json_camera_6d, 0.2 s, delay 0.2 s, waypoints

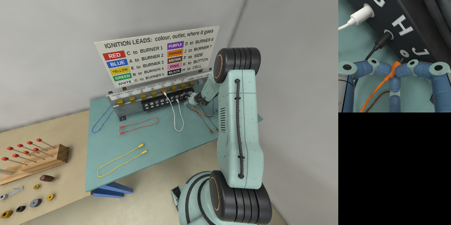R 158 -106 930, -26 -7 96, 77 -61 17, 9, tips 0 -14 132, 8 5 130, -11 7 133. Base. Camera 1547, 0 -62 -78
{"arm": {"position": [0.158, -0.106, 0.930], "rotation": [-0.579, -0.787, -0.212, 0.772, -0.613, 0.166], "gripper": 0.009, "thumb": [0.000, -0.014, 0.132], "index": [0.008, 0.005, 0.130], "middle": [-0.011, 0.007, 0.133]}, "base": [0.000, 0.000, 0.000]}

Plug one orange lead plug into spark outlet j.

{"arm": {"position": [0.154, -0.109, 0.930], "rotation": [-0.581, -0.780, -0.231, 0.754, -0.623, 0.207], "gripper": 0.000, "thumb": [0.000, -0.008, 0.128], "index": [0.011, 0.006, 0.132], "middle": [-0.007, 0.000, 0.128]}, "base": [0.000, 0.000, 0.000]}
